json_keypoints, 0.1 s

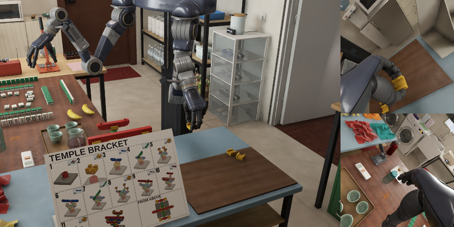R 521 -281 319, 0 0 -100, 100 0 0, 96, tips 15 -12 123, 21 106 124, 4 106 125, -13 107 122, -28 104 102. L 334 475 191, 0 0 -100, -36 -93 0, 25, tips 15 -26 124, 24 -66 126, 6 -66 125, -10 -43 56, -22 -42 51. Base. Camera 1340 1281 837, -67 -61 -42, -68 73 1
{"right": {"points": [521.0, -280.7, 438.6, 462.7, -280.7, 318.7, 578.7, -280.7, 318.5], "thumb": [14.9, -12.0, 123.1], "index": [21.1, 105.6, 124.2], "middle": [3.9, 106.2, 125.3], "ring": [-12.6, 106.7, 121.6], "little": [-28.2, 104.4, 102.2]}, "left": {"points": [333.6, 475.2, 311.0, 325.6, 454.2, 191.0, 341.7, 496.3, 191.0], "thumb": [15.0, -25.8, 124.2], "index": [24.0, -65.6, 125.6], "middle": [6.4, -66.2, 125.0], "ring": [-10.0, -43.0, 55.8], "little": [-21.8, -41.6, 50.7]}, "base": [0.0, 0.0, 0.000]}

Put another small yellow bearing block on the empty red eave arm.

{"right": {"points": [521.0, -280.9, 438.5, 462.7, -280.8, 318.7, 578.7, -280.8, 318.4]}, "left": {"points": [367.2, 438.0, 323.5, 361.9, 423.1, 203.6, 372.9, 451.2, 203.4], "thumb": [16.2, -41.6, 120.2], "index": [22.8, -57.2, 123.5], "middle": [6.0, -58.6, 122.4], "ring": [-10.1, -43.3, 55.7], "little": [-21.1, -40.8, 51.4]}, "base": [0.1, 0.0, 0.000]}
